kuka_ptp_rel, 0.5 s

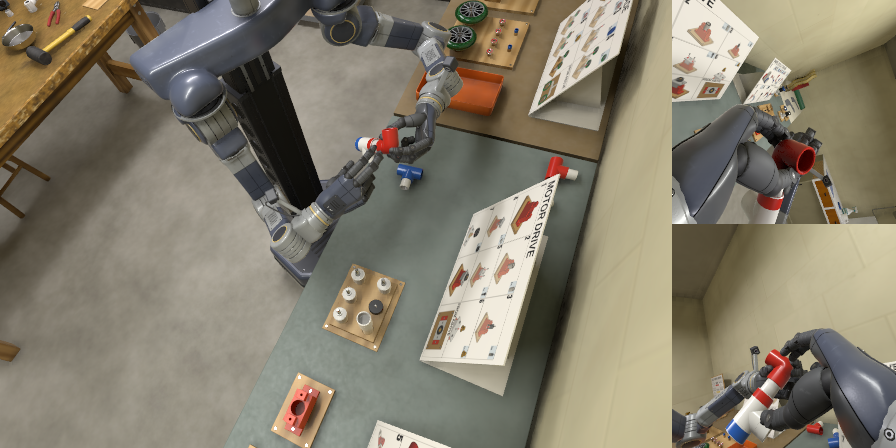R joints 3 25 10 99 104 -85 -10, 423 -50 321, -29 95 -13, 64 29 71, 77, tips 15 1 124, 23 92 125, 6 93 125, -10 40 66, -22 39 60. L joints 58 58 -76 107 122 -38 52, 448 12 332, -30 -94 17, -92 33 22, 25, tips 14 -25 124, 24 -66 125, 6 -66 125, -10 -43 56, -22 -42 51. Torso joints 557. Base. Camera 886 -389 1072, -45 22 -87, 68 72 -16

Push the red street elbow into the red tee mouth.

R: PTP_REL {A1 3.55, A2 17.63, A3 -3.93, A4 -1.60, A5 0.34, A6 -16.90, A7 -11.49}
R: GRIP(77.2)
L: PTP_REL {A1 12.68, A2 -11.58, A3 -15.99, A4 10.18, A5 3.96, A6 9.39, A7 14.86}
L: GRIP(10.5)
